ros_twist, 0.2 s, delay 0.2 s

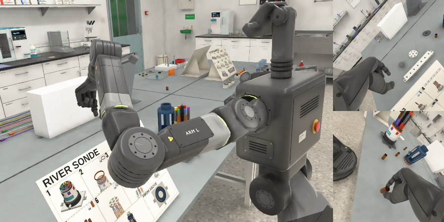R 434 -405 58, 0 0 -100, 26 96 0, 4, tips 15 34 125, 15 61 126, 7 44 68, -10 40 60, -21 39 54. L 382 439 332, 0 0 -100, -100 0 0, 9, tips 15 -30 124, 15 -65 125, 6 -43 74, -10 -40 66, -22 -39 60. Base. Camera -345 830 626, 69 -64 -34, -69 -72 -3

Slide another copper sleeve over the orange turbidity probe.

right_twist: {linear: {x: 0.000, y: 0.000, z: 0.000}, angular: {x: 0.00, y: 0.00, z: 0.00}}
right_gripper: {position: 0.001}
right_thumb: {thumb_x: 0.000, thumb_y: 0.000, thumb_z: 0.000}
right_index: {index_x: 0.000, index_y: 0.000, index_z: 0.000}
right_middle: {middle_x: 0.000, middle_y: 0.005, middle_z: -0.007}
right_ring: {ring_x: -0.004, ring_y: 0.005, ring_z: -0.004}
right_little: {little_x: -0.002, little_y: 0.004, little_z: -0.005}
left_twist: {linear: {x: 0.000, y: 0.000, z: 0.000}, angular: {x: 0.00, y: 0.00, z: 0.00}}
left_gripper: {position: 0.009}
left_thumb: {thumb_x: 0.000, thumb_y: 0.000, thumb_z: 0.000}
left_index: {index_x: 0.000, index_y: 0.000, index_z: 0.000}
left_middle: {middle_x: 0.000, middle_y: 0.000, middle_z: 0.000}
left_ring: {ring_x: 0.000, ring_y: 0.000, ring_z: 0.000}
left_little: {little_x: 0.000, little_y: 0.000, little_z: 0.000}
cmd_vel: {linear: {x: 0.000, y: 0.000}, angular: {z: 0.00}}
